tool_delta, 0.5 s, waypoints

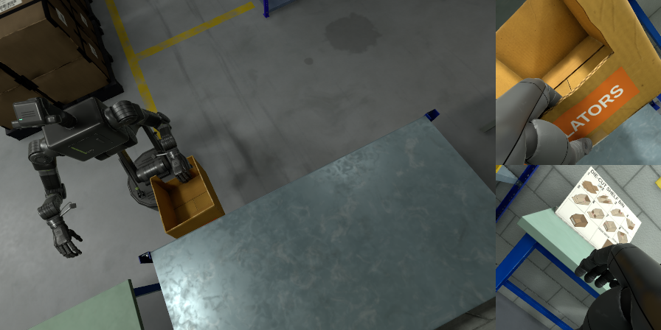R -988 1222 47, 20 86 -47, 46 -51 -73, 72, tips 15 3 125, 21 90 126, 4 90 125, -13 91 122, -28 93 108. L -505 1308 394, 23 87 -44, -29 49 82, 0, tips 15 -37 124, 20 -52 125, 4 -50 125, -12 -49 122, -27 -51 109. Base. Camera 2123, -11 94 34, 99 12 0

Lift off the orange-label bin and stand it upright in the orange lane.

R500500502499500499501t500500500i500500500r500500500l500500500 L500497501500500501501t502469485i499517491m501507496r501504498l501501499 B500500500
